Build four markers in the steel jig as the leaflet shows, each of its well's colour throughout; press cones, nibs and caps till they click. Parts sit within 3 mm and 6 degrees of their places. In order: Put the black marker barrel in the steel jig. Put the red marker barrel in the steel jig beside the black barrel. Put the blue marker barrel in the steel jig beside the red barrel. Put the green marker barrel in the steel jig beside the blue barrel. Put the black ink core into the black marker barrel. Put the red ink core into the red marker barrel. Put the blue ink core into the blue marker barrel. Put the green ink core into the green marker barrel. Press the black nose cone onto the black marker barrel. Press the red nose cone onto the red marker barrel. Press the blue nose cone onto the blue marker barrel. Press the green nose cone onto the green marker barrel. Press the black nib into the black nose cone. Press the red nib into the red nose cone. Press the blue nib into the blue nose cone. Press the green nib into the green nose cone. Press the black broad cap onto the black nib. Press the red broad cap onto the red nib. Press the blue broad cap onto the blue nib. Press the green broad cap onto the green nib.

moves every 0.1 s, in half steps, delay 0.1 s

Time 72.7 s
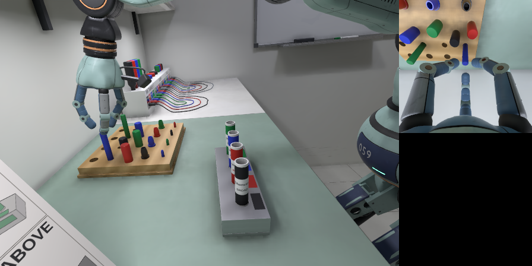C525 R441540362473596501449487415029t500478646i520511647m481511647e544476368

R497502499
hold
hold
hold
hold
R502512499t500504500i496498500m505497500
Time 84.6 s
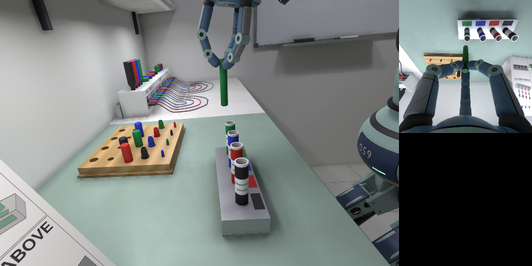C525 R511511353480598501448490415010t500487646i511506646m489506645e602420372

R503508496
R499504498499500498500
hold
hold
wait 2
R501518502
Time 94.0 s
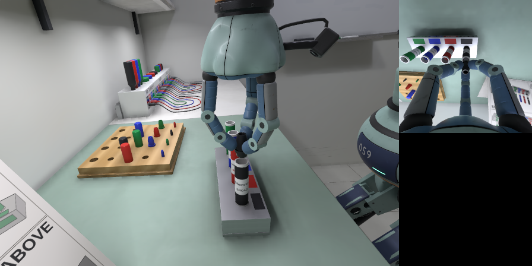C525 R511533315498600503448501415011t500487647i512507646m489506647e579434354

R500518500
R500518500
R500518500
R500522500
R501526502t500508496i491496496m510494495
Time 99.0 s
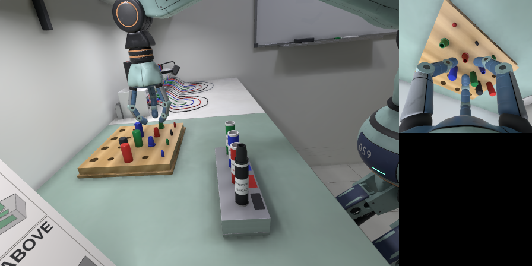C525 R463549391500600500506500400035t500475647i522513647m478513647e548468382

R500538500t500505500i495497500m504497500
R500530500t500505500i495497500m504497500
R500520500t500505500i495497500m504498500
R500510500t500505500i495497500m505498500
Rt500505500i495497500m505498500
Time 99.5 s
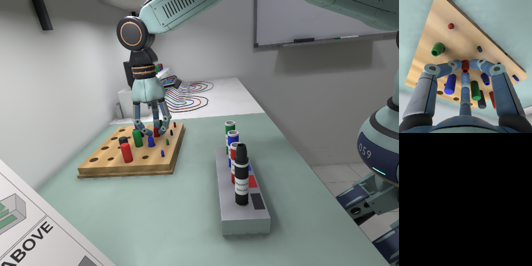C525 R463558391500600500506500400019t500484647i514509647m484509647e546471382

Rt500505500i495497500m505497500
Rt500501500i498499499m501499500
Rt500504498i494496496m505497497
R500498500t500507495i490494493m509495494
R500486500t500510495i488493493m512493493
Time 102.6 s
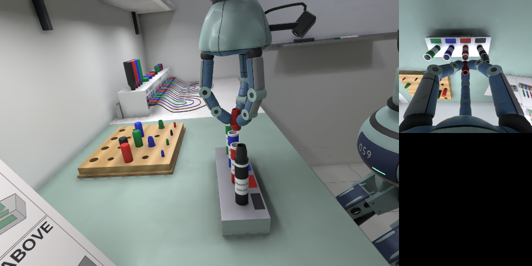C525 R512528327500600500447500415011t500487647i511506647m487507647e583430360

R500532500498500501500
R500524500
R500520500
R500516500
R500518500
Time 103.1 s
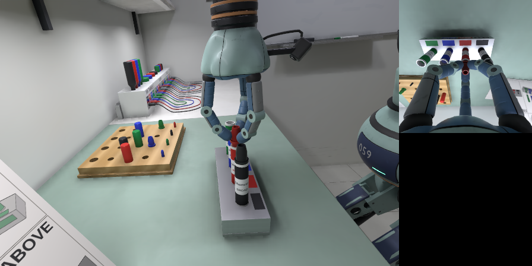C525 R512536328500600499447499415011t500487647i511506647m487507647e581431360

R500520500
R500520500
R500524500t500507497i491494495m509495496
R500522500t500508496i490494495m510495495
Ri489494494m510495495
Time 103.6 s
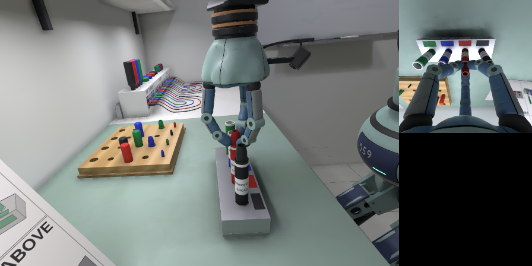C525 R511539328499600499447498415010t500487646i511506646m488507646e580432359

R503510501t500505498i492497497m506497497
R503498501
R500498500
Rt500507497i490495495m508495496
Ri491495496m507496497
Ri490494495m509495496
R500500500t500505498i494496497m506497498
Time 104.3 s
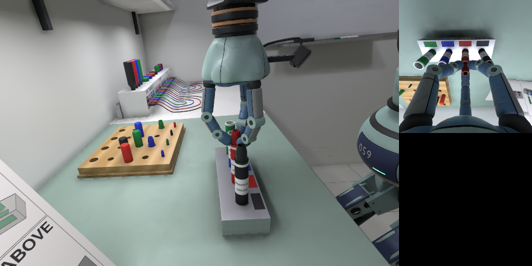C525 R512538328500600499447499415011t500487646i511506647m487507646e580432359

Rt500502499i498499499m502499499
R500498500t500499500i501501500m499500500
Rt500497500i503502500m497501500
Rt500495500i504502500m496502500
Rt500488500i511506500m490506500
R500492500500502500500t500490500i509505500m493505500
R496468502500508500500t500494500
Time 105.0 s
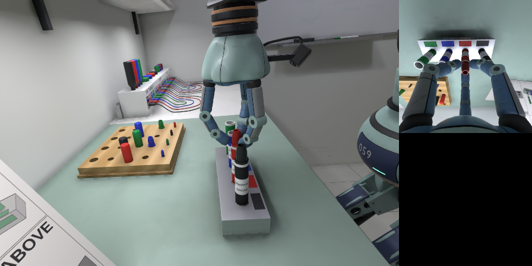C525 R512538328500600499447499415023t500480647i516509647m482510646e580432359

R491446509500516500500
R475446526500526500500
R456460542500532500500
R449486550500536500500
R449510550502536499500
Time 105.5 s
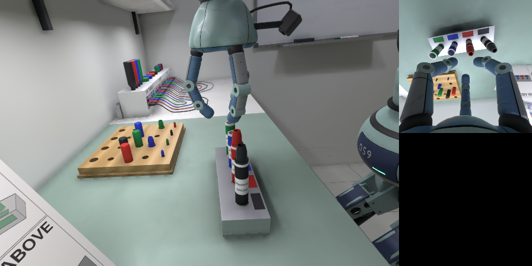C525 R506527333499600499433499426036t500474647i523513647m478513646e581431362

R451522546502536499500
R451524546500536500500
R455522544500536500500
R457522543501536502500
R455524544503536501500
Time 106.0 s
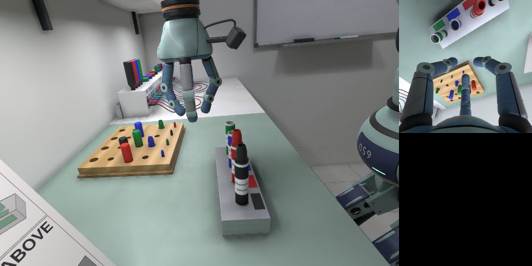C525 R493531346500600499411500454036t500474647i523513647m478513646e572437365

R455522544502536499500
R451522546500536500500
R450524549501536502500
R448526552501534502500
R443528557501534502500
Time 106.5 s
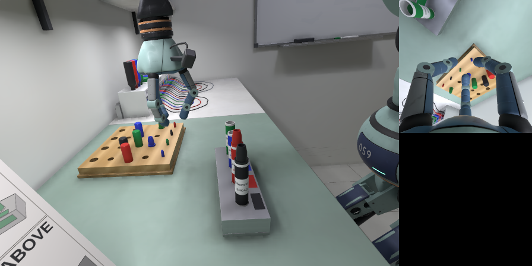C525 R480537359500600500401500487036t500474647i523513647m478513646e561447368

R439532561501532502500
R436534560500526500500
R449530547500514500500
R468524531
R486514516
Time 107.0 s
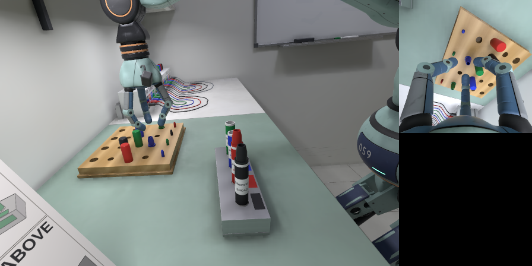C525 R464545374501600500401501512036t500474647i523513647m478513646e549465374

R495508504
hold
hold
hold
hold
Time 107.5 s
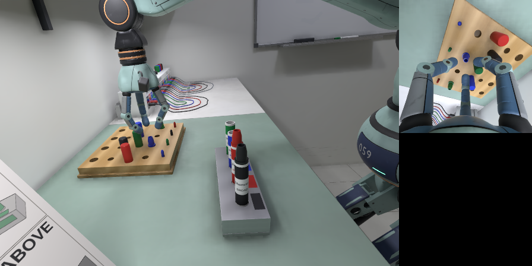C525 R462548376500600500401500512036t500474647i523513647m478513646e547468375

hold
R499518498t500505500i495497500m504498500
R499534498
R500542500t500505500i495497500m504497500
R500540500t500505500i495497500m504497500
R500532500t500505500i495497500m504497500
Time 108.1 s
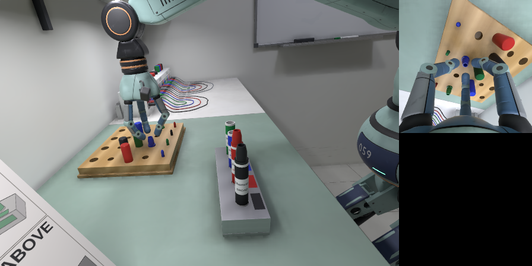C525 R462553376500600500401500512027t500479647i518510647m481511646e546470375

R500520500t500505500i495497500m504498500
R500510500501500502500t500505500i495497500m504498500
Rt500505500i495497500m504498500
Rt500505500i494497499m504497500
Rt500502498i496498497m504498498
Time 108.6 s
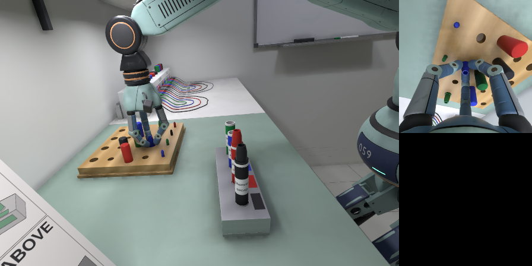C525 R462559376500600500401500512014t500486647i512507648m486508647e546472375

Rt500505496i492495494m508496495
R500498500t500508495i488493492m512494493
R500486500i489494494m511494494
R504472498500498500500
R520464486500490500500
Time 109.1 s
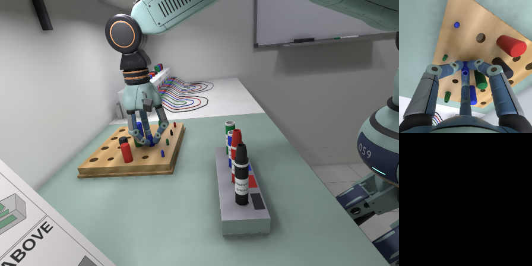C525 R462557376500600500401500512011t500487646i511506646m488507646e546471375

R538464473500480500500
R547466468500472500500
R550470467499468498500
R550472465499464498500
R546474466499464498500
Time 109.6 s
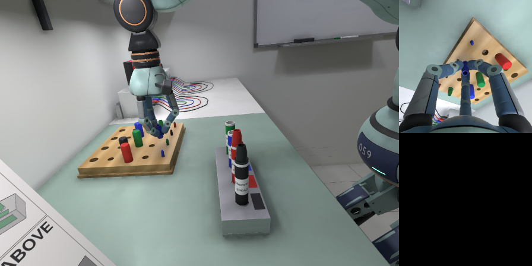C525 R472548369499600500400499492011t500487646i511506646m488507646e554457372

R543476470499466498500
R541478471500466500500
R540478472500466500500
R539478470501466497500
R540478472501464497500
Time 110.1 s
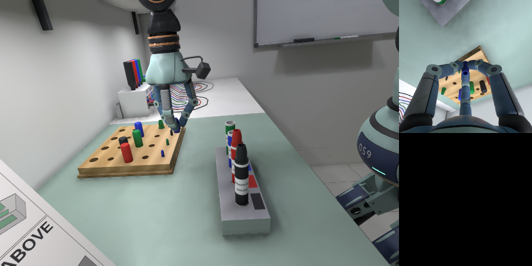C525 R483542361499600500407499462011t500487646i511506646m488507646e563445369

R540480472499464498500
R541478471500466500500
R544476467500466500500i489496494m509493494
R546474466499466498500
R550472465499466498500
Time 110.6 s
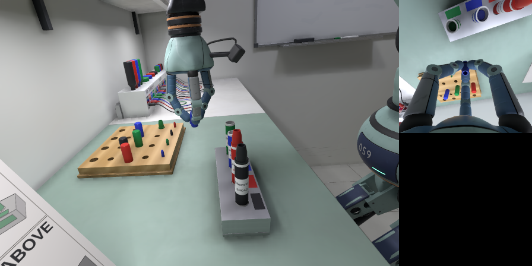C525 R495536352499600500427500432011t500487646i511506646m488507646e573436367

R556470459499468498500t500506498i491496496m508495496
R559468456499472498500t500505498i493497497m507496497
R550478465500484500500
R535490476t500507497i491495496m509495496
R518498487t500506497i492496496m508495496
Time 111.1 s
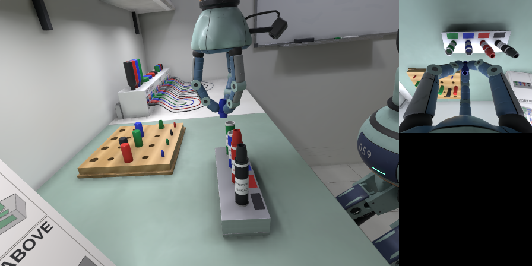C525 R510528342499600500447500415011t500487646i511507646m487507646e584428365

R505502496i493496496m507496496
R500502500499500498500
Rt500505498
R500500500
hold
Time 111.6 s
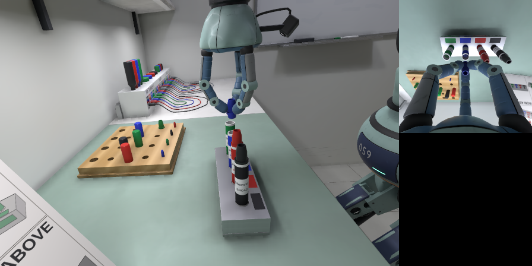C525 R512528340500600500448500415011t500487646i511506646m487507646e586428365

hold
R502518499501500502500
R502536499499500503500
R502534499499500503500
R501524502
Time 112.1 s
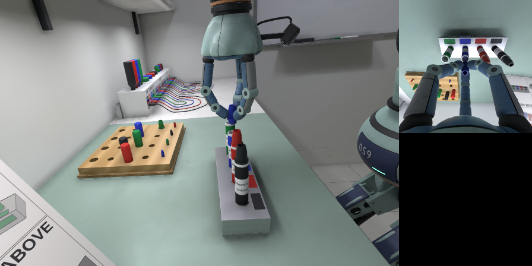C525 R512531340499600500447499415011t500487646i511506646m487507646e585428365

R501520502
R500518500
R500516500
R500518500
R500520500
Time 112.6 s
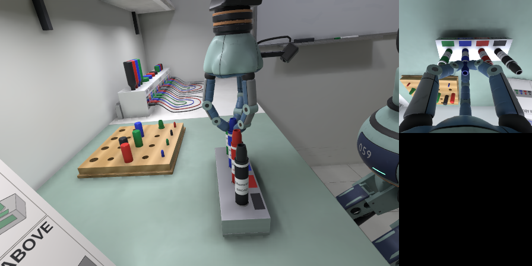C525 R512538340498600500447499415011t500487646i511506646m487507646e583429364

R500524500t500507497i491496496m508495496
Rt500508496m510494496
Rt500507497i490495496m509495497
R502508499t500504498i493496497m506497498
R502498499
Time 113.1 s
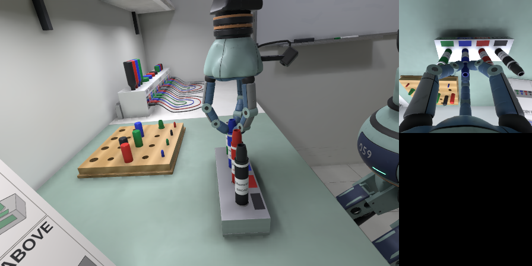C525 R512539340497600499447498415010t500487646i511506645m487507645e582430364

R500498500t500505498m507496497
Rt500506497i491495496m508495496
Rt500507497i490495495m510495495
Rt500508496i489494494m511494495
Rt500506497i492496496m508496496
R500500500t500502499i497499499m503499499
Rt500499500i501501500m499501500
Rt500497500i503502500m497502500
R500500500t500495500i504502500m495502500
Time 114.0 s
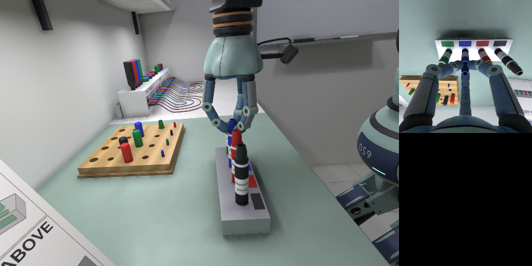C525 R512538340498600500447499415013t500486646i512506646m486508646e583429364

R498498501t500489500i512507500m489506500
R496492502i509506500m493504500
R495468504
R492446511
R476444534
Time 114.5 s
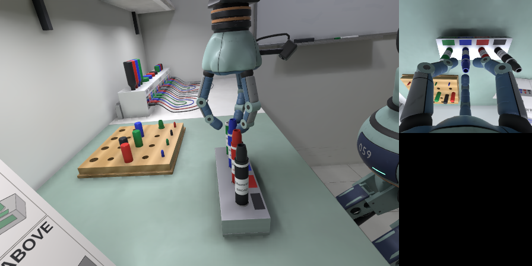C525 R512535340498600500448499415035t500475646i522513646m477513646e584429365

R457458557m500500501
R445488574
R439516581
R440530583501500497500
R440532583
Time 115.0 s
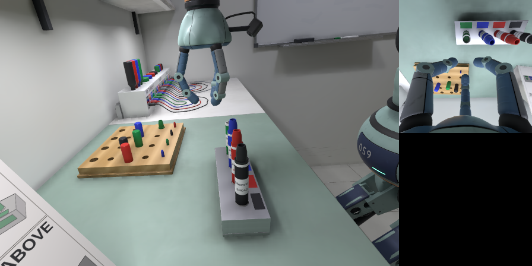C525 R500528356498600499448499415036t500474646i522513646m477513647e580431369

R440530583
R440530583
R439530581
R438532583
R438532583
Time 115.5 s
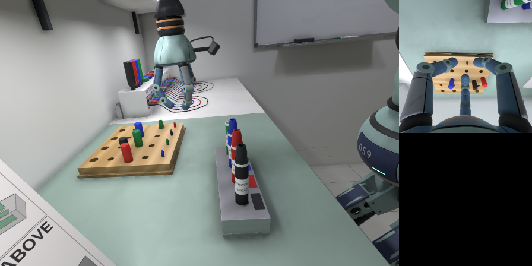C525 R484536379500600499448500415036t500474646i522513646m477513647e565443376

R440532583
R443530579
R447528573
R458526556
R471524536
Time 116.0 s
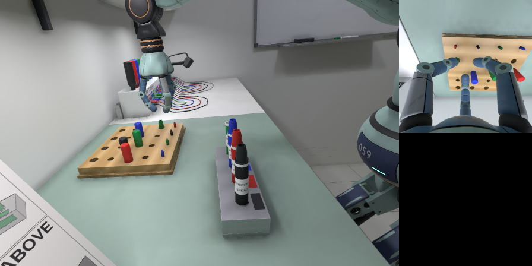C525 R468544401500600500448500415036t500474646i522513646m477513647e551462386

R486516516
R495508504
hold
hold
hold
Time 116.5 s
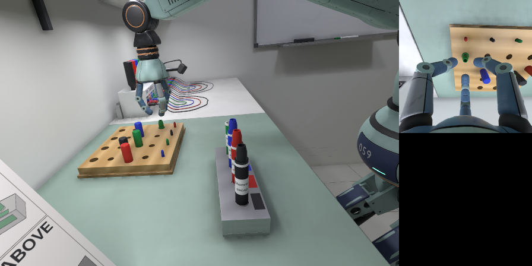C525 R464548406500600500448500415036t500474646i522513646m477513647e548469389

hold
hold
R500518500t500504501i497498501m505498500
R500534500499500498500
R500542500t500505500i496497500m505497500
R500540500t500506500i495497500m505497500
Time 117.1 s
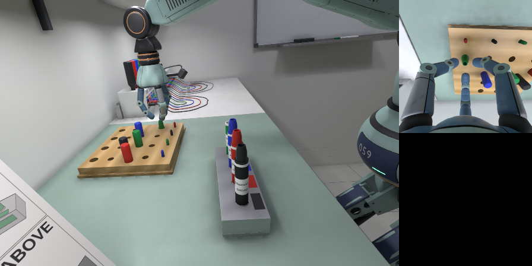C525 R464552406500600500448500415029t500477647i520512647m481511647e547470389

R502530499t500506500i495497500m505497500
R502520499t500506500i495497500m505497500
R500512500t500506500i495497500m505497500
Rt500506500i495497500m505497500
Rt500501499i495497499m501500499
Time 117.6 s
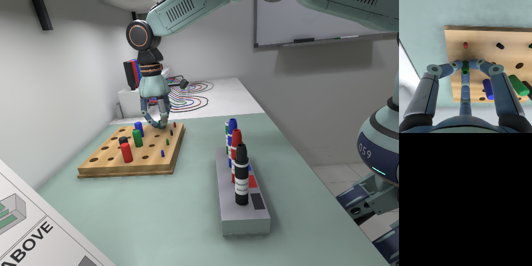C525 R464559406500600500448500415014t500486647i513508647m487508647e546473389

R500500500t500503498i497499498m503498498
Rt500507497i494496496m508495496
R500498500t500509497i492495496m510493495
R500486500i492495496
R503474496
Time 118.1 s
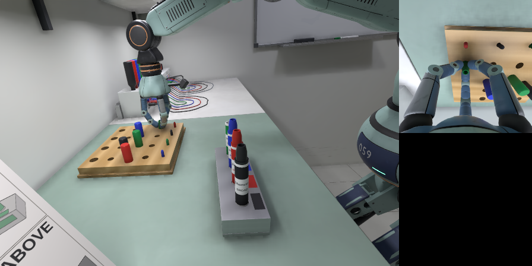C525 R464558406500600500448500415011t500487647i512507647m488507647e546473389

R515466481
R533464464
R550462447
R560464435
R562464432t500508496i491494495m511494494
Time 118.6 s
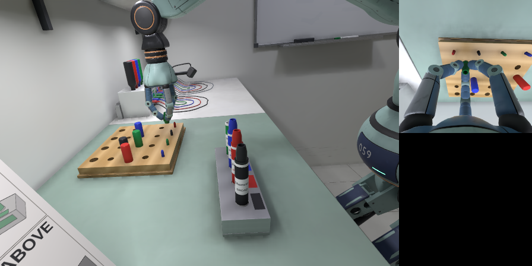C525 R472549396500600500447500415011t500487647i512507647m488507647e552460385

R563464429t500509495i490493494m512493493
R562464432t500510495i489493494m513493493
R563464429
R563464429
R562464430
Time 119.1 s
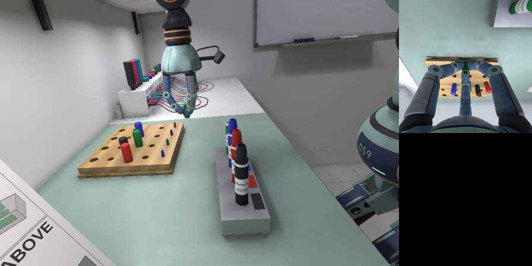C525 R488540379499600500447500415011t500487647i511507647m488507647e567441376

R562464432501500497500
R564464431
R561466433
R556468437
R543480452
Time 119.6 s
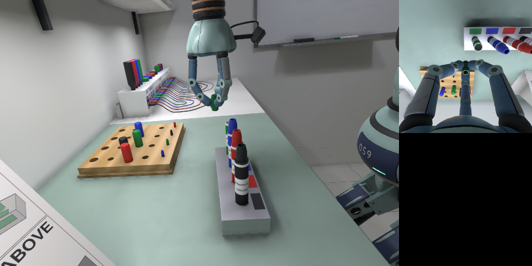C525 R505531360500600501447500415011t500487647i511507647m488507647e582429371

R529492468
R514500482
R502504495
hold
hold
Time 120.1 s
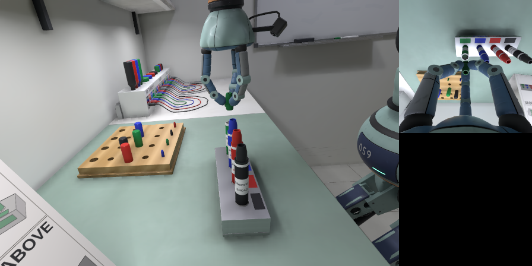C525 R512528352500600500447501415011t500487647i511507647m488507647e587426369

hold
Ri490492493
hold
hold
R501518502501500502500t500507497i493494497m509495496
R501534502502500504500
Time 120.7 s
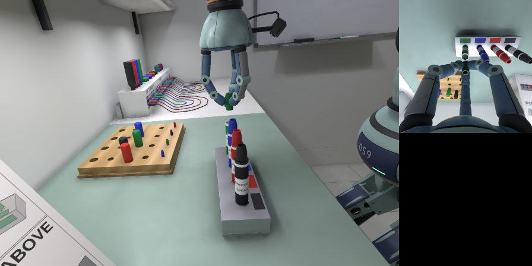C525 R512528352501600500447500415011t500487647i511507646m488507647e587426369

R501534502502500504500i493495496m509494495
R500524500
R502518499
R500516500
R500518500
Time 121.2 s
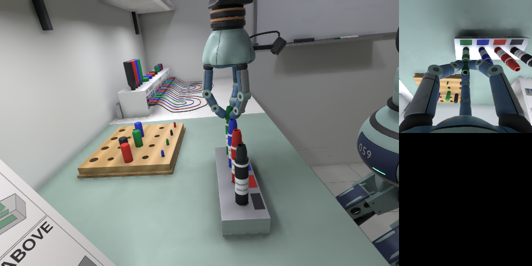C525 R512535353499600501447500415011t500487647i512507647m488507647e585428368

R500520500
R500520500
R501524502t500509496i491494496m510494495
R501524502t500510495i490493495m511494494
R502520499i489494495m512493494
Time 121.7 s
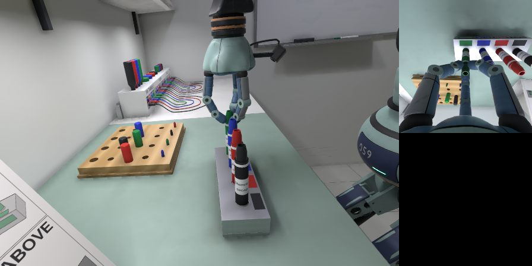C525 R512538353498600501447500415010t500487647i512507646m489507646e584428368

R502510499
R500500500
R501498502500500500500
hold
Rt500507497i491495496m509495496
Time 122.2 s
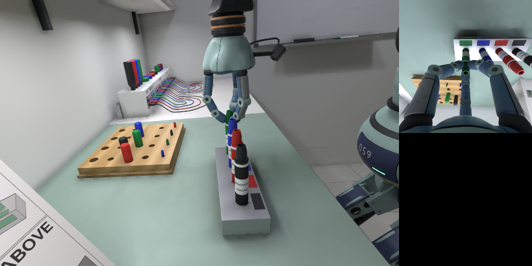C525 R512538353498600501447500415011t500487647i512507646m489507646e584428368

hold
Rt500505498i493496497m507496497
Rt500502499i498499499m503498499
R500500500t500499500i501501500m499500500
Rt500497500i503502500m497502500
R499500498t500495499i504502499m496503499
R499498498t500492499i507504499m493504499
R499492498t500494500i505503500m495503500
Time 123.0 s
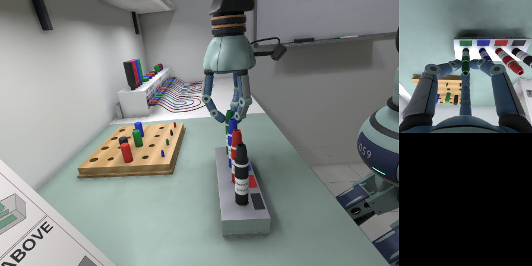C525 R512538353498600501447500415019t500483647i515509646m485509646e584428368

R496470502
R491450509
R471450527
R452466548499500498500
R438498559
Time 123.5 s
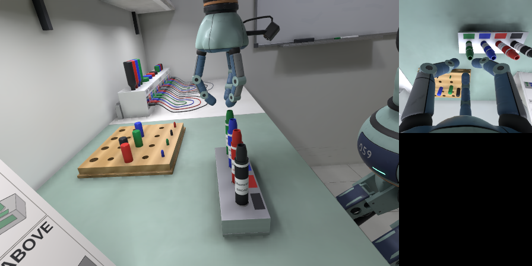C525 R508528357498600501447500415028t500478647i519511646m481511647e586427370

R433528564
R432542566500500500500
R434542566500500500500
R434542566500500500500
R434542566
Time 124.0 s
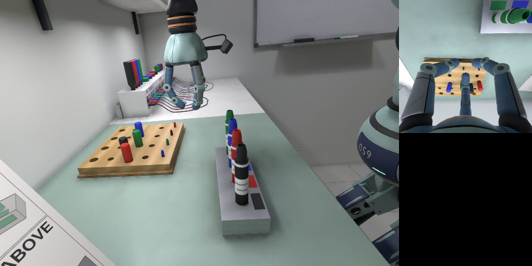C525 R490536374500600500448500415028t500478647i519511646m481511647e571437374

R435542563
R441540558
R457534543
R471528527
R486518513
